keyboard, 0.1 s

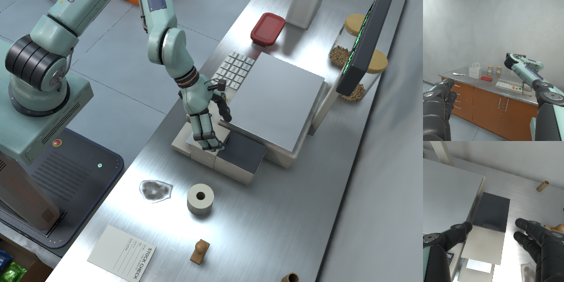R 90 787 511, 52 81 -26, -30 -11 -95, 87, tips 0 -55 176, 15 54 178, -15 54 178. L -556 525 1118, 98 9 -16, -14 -18 -97, 152, tips 0 92 177, 15 -91 178, -15 -91 178. Camera 948, 7 85 52, 100 -8 0

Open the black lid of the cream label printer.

R> d3 f3 s1 x2 thumb 0 2 0 index 0 -2 0 middle 0 -2 0
